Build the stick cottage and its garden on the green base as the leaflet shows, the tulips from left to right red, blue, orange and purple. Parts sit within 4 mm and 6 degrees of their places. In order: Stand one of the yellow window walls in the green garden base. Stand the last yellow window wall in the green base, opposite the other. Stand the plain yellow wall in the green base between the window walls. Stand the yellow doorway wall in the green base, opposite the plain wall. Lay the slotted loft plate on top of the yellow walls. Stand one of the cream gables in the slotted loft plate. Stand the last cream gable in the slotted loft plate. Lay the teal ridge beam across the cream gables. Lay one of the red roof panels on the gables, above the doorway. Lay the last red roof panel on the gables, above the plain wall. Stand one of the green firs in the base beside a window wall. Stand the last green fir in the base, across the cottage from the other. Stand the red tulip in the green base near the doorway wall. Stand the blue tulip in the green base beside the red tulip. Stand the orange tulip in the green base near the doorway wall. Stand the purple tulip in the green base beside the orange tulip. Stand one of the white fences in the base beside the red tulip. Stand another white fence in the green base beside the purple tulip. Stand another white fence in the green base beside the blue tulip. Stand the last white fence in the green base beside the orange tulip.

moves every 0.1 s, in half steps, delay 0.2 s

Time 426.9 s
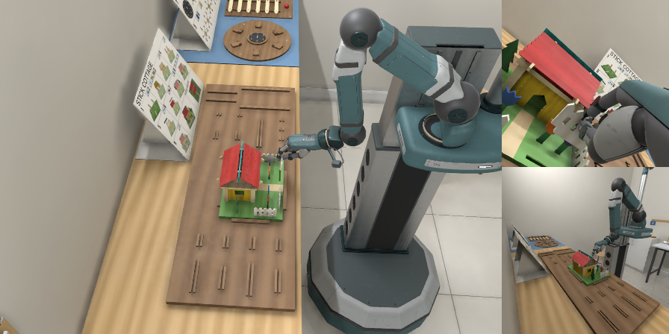C550 R538784497460591507411459520000t520560612i522571626m505540564e574660493

R497556501496502492500
R498552499496502492500
R500530500
hold
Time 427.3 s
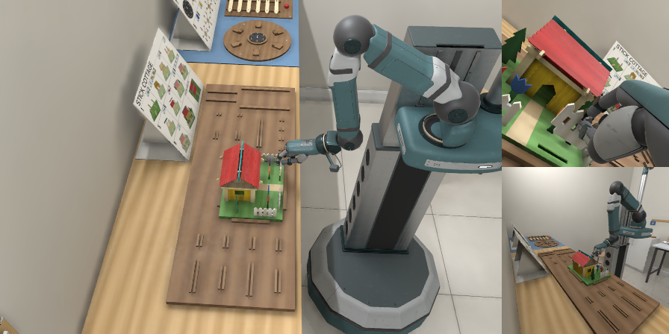C550 R538792496463593505410463521000t520560612i522571626m505540564e571665494

hold
hold
R500504500501500498500
R500510500501498498500
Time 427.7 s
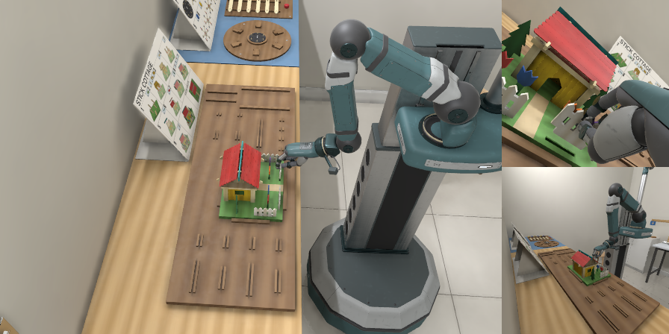C550 R538794496464593505409464522000t520560612i522571626m505540564e570669494

R500512500
R501512498
R503508499500500500500
hold
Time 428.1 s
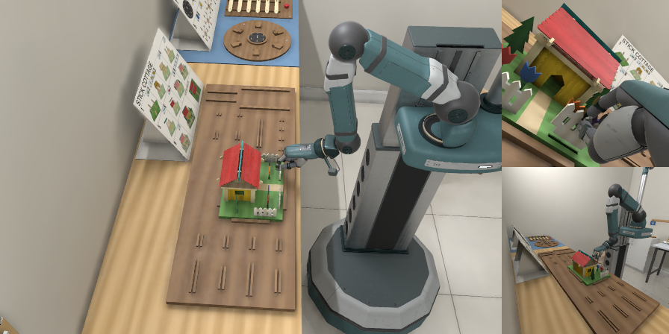C550 R538796496464593505409464521000t520560612i522571626m505540564e569670494

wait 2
R499502502
R499504502
R500506500
R500506500501500503500
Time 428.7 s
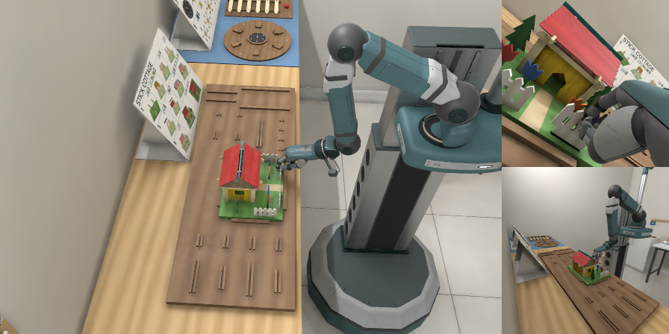C550 R538797496464593505409464521000t520560612i522571626m505540564e568671494

R500506500
R500506500500500500500
R500504500
hold
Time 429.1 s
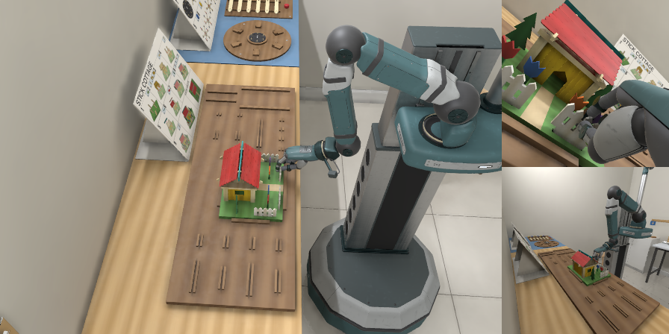C550 R538798497463593506409463521000t520560612i522571626m505540564e568673495

hold
R500500500
R500498500
R498496499
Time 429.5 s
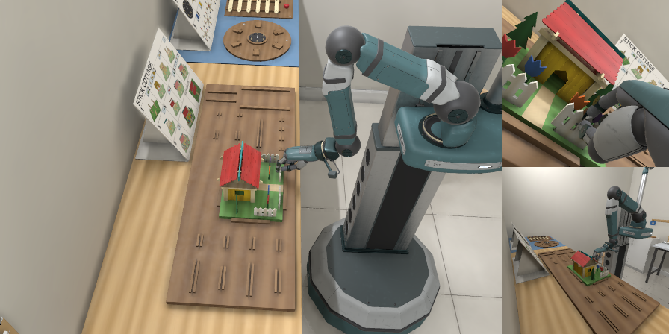C550 R538799496464593506409463521000t521561612i522571626m505540564e567673495

hold
R499498497
hold
R501502498
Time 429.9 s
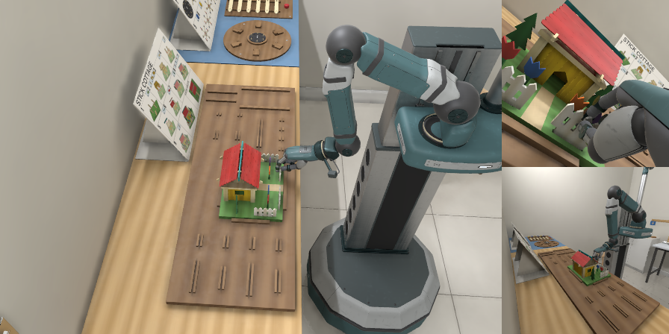C550 R538798496464593505409464521000t521560612i522571626m505540564e568673494

R501504498
R500506500
R500506500500500500500
hold
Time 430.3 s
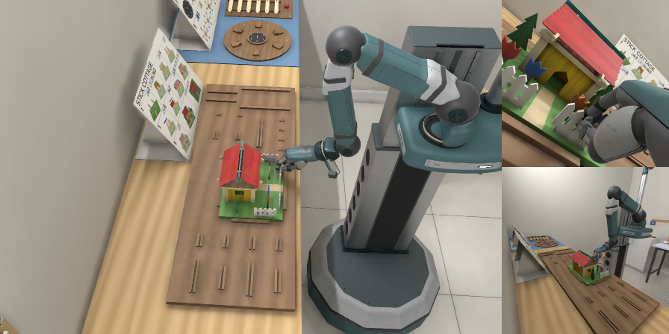C550 R538798496464593505409463521000t520561612i522571626m505540564e567673494

hold
R500496500
R500488500
R500482500
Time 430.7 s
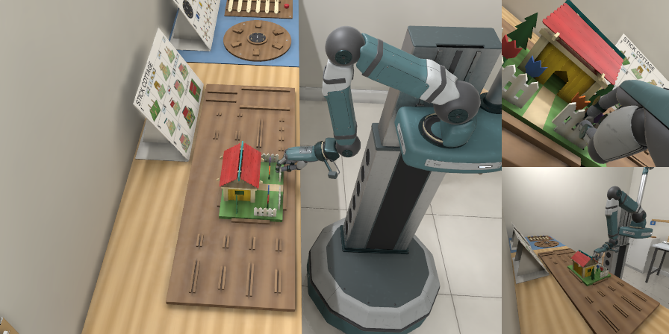C550 R538799496463593505409463521000t520561612i522571626m505540564e567674494

R500482500
hold
hold
R500500500
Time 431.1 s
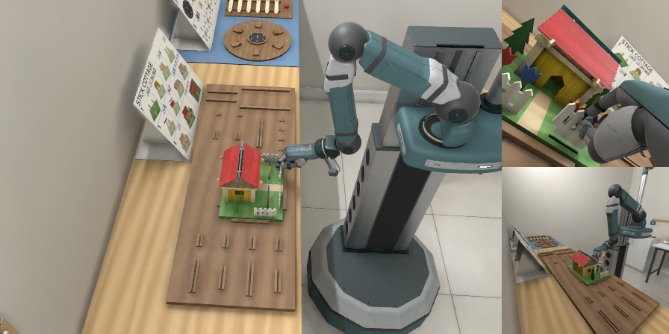C550 R538795496464593505409463521000t520561612i522571626m505540564e569670494

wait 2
R502502501
R502506501499500497500
R502508501
R500508500
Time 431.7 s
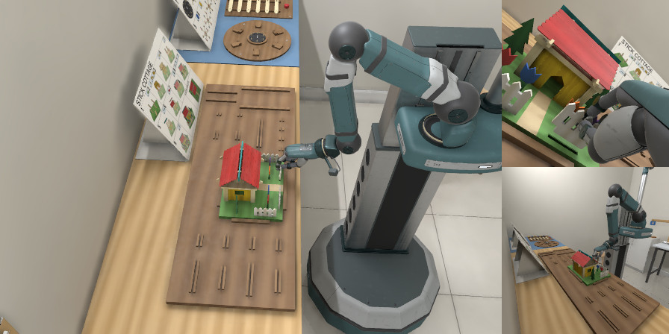C550 R538796496464593505409464521000t520561612i522571626m505540564e569670494

hold
hold
hold
R500502500
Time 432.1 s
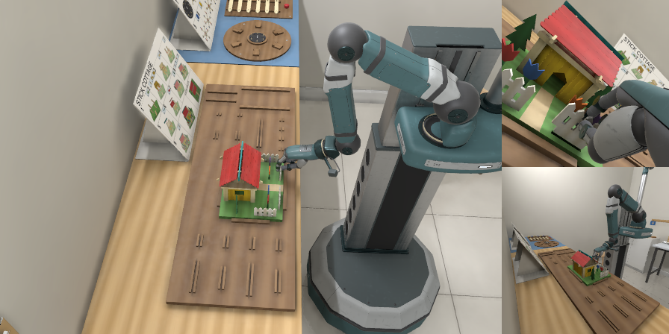C550 R538797496465594505409465521000t520561612i522571626m505540564e568671494

R500504500
R500506500
R500508500
R500508500
R500506500
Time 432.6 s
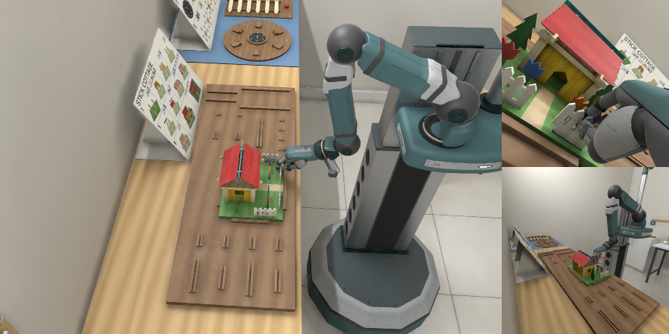C550 R538798496465593505409465521000t520561612i522571626m505540564e568672494

R502504501
hold
hold
hold
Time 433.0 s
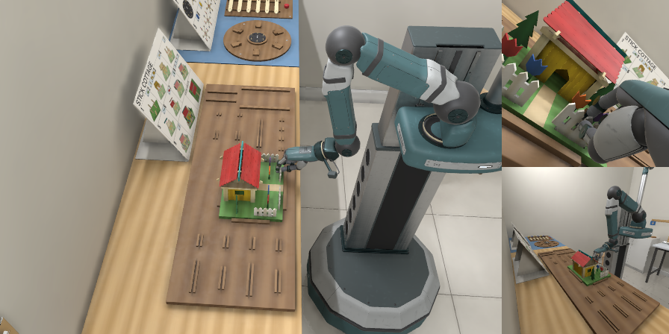C550 R538799496465593505409465521000t520561612i522571626m505540564e567673495

R500502500
R500504500
R500506500
R500506500498500499500
R500504500
hold
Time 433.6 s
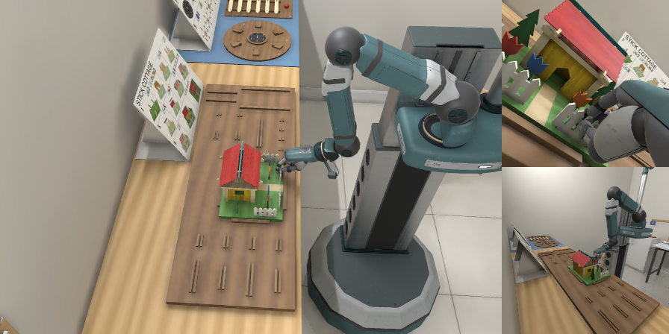C550 R538800496465593505409465521000t520561612i522571626m505540564e567674495

hold
Rt500494502i500504500
Rt500491505i500503500
Rt501491505i499503500
Rt500491504i499502499
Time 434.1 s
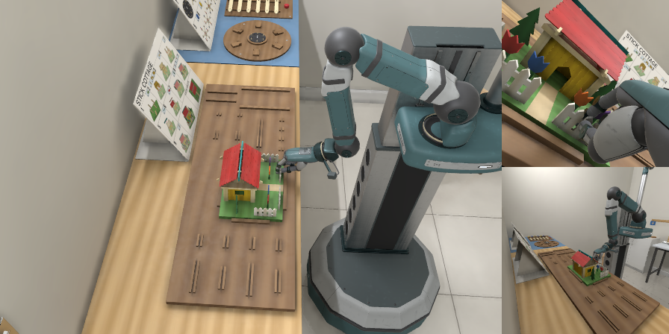C550 R538800496465594505409465521000t520560612i522572626m505540564e567674495

Rt498491504
Rt497491504
Rt497490503
Rt497490503
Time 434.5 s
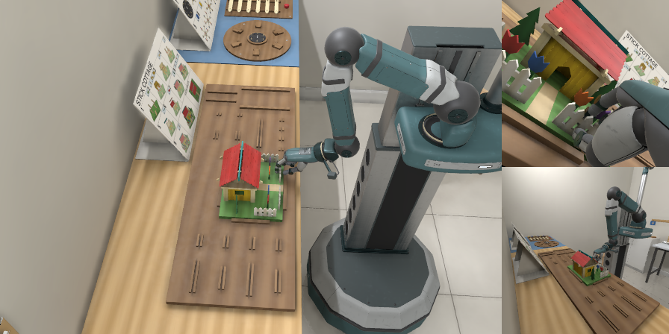C550 R538800496465594505409465521000t520548618i521575626m505540564e567674495

Rt498490503
hold
Rt499494502
Rt499495502
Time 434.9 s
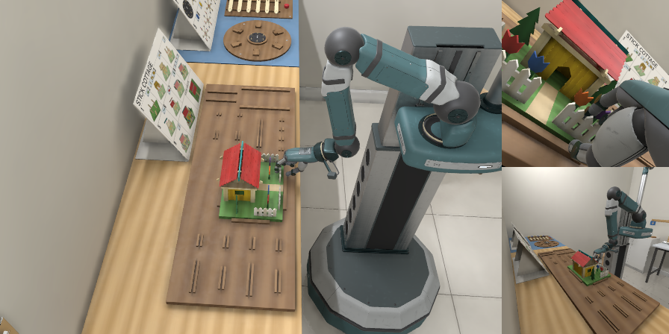C550 R538800496465594505409465521007t517536622i521575625m505540564e567674495

R500496500
R500476500
R500452500
R500428500
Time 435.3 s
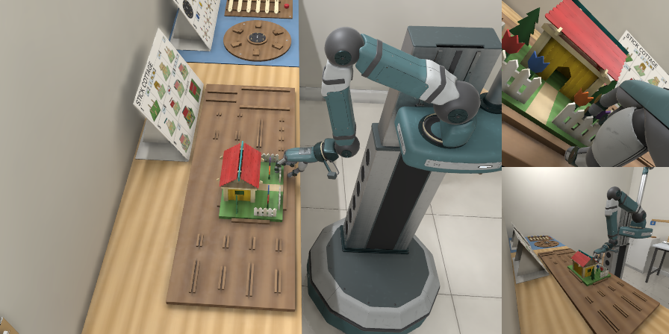C550 R538800496465594505409465521013t516530624i521575625m505540564e567674495

R500418500
R500442500
hold
hold
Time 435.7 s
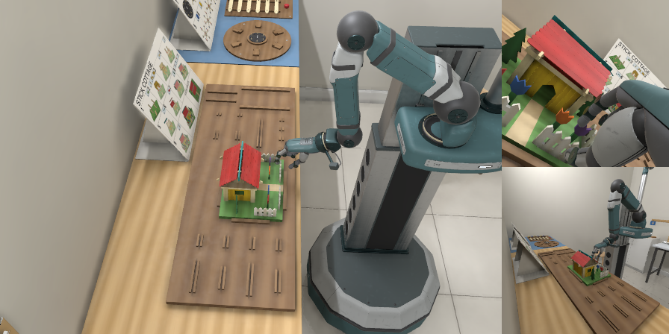C550 R538787496465594505409465521014t515529625i521575625m505540564e574660493

hold
R497472501t500491500i500498500m500497516
R494448501t500480500i500509500m500522553
R490448500m499544557
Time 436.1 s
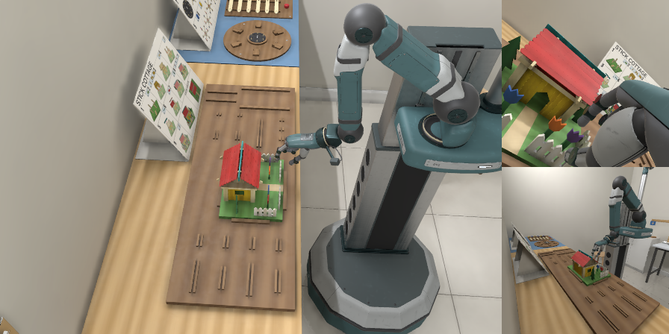C550 R538784496466594505409465521014t515529625i521575625m505540564e576657493

R487464501
R490482500
Rm500509502
hold
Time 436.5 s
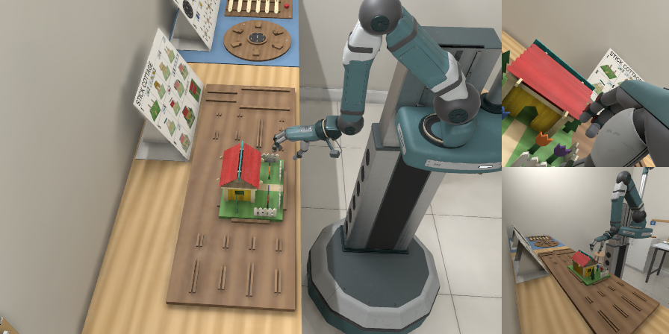C550 R536775497465594505409465521054t515510625i521584625m504575624e584648491

Rm500502500
hold
hold
hold
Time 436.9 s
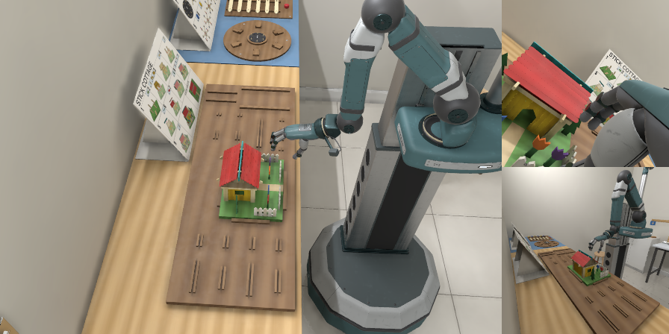C550 R536774497465594505409465521060t515509625i521584625m504584625e585647491

hold
hold
hold
hold
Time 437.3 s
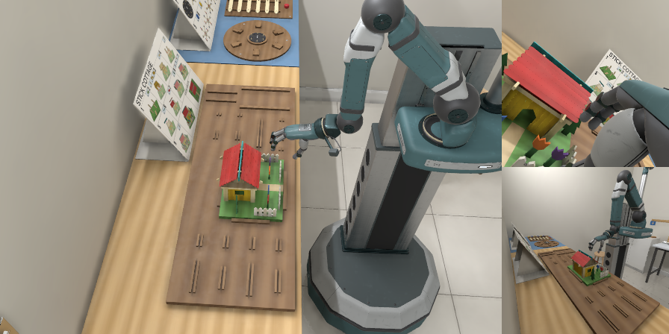C550 R536774497465594505409465521060t515509625i521584625m504584625e585647491

hold
hold
hold
hold
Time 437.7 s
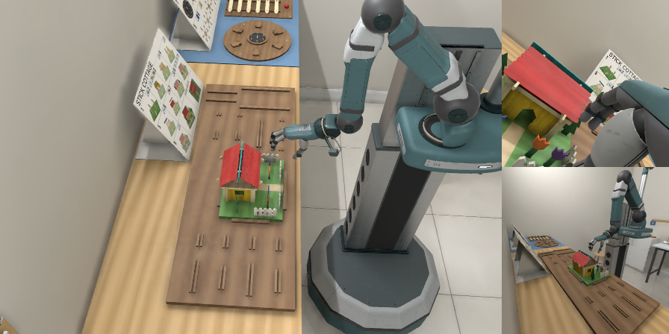C550 R536774497465594505409465521060t515509625i521584625m504584625e585647491

done
